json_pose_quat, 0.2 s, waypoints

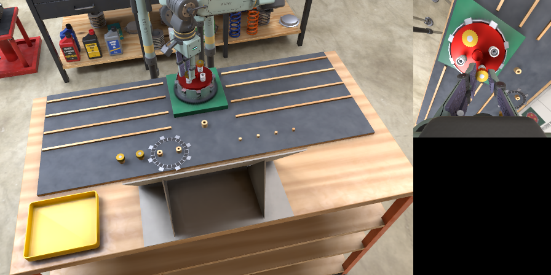R 559 -19 141, 0 0 -100, 87 49 0, 23. Base. Camera 1438 -110 926, -60 10 -79, 20 98 -3
{"arm": {"position": [0.559, -0.019, 0.141], "rotation": [0.000, 0.507, 0.862, -0.001], "gripper": 0.023}, "base": [0.000, 0.000, 0.000]}

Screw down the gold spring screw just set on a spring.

{"arm": {"rotation": [0.000, 0.719, 0.695, -0.001], "gripper": 0.012}}
